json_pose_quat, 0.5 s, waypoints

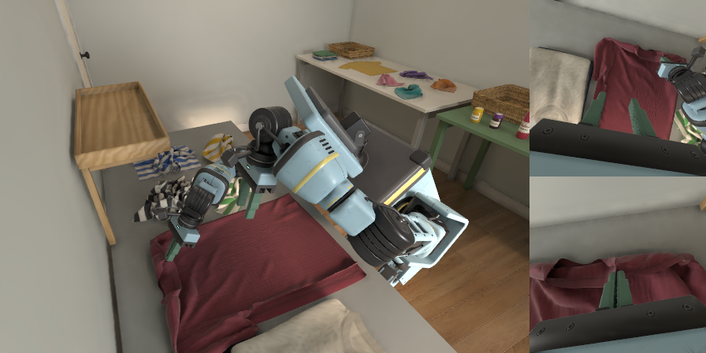R 730 -99 860, 58 8 -81, 15 -99 0, 2. L 550 102 1141, 30 0 -95, -1 -100 0, 41. Base. Camera 758 635 1611, -36 -75 -56, -90 43 0
{"right": {"position": [0.730, -0.099, 0.860], "rotation": [0.021, -0.949, -0.070, -0.307], "gripper": 0.002}, "left": {"position": [0.550, 0.102, 1.141], "rotation": [0.000, -0.988, 0.004, -0.152], "gripper": 0.041}, "base": [0.000, 0.000, 0.000]}

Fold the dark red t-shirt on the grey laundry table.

{"right": {"position": [0.762, -0.099, 0.874], "rotation": [0.029, -0.930, -0.075, -0.359], "gripper": 0.000}}
